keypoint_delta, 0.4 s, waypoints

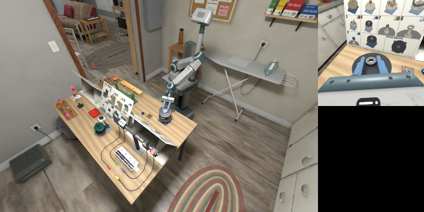R 48 859 777, -27 49 -83, -95 2 32, 31. Base. Camera 1811, -1 72 69, 100 1 0

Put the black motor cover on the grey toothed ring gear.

R479515514534474490549474467 B500500500
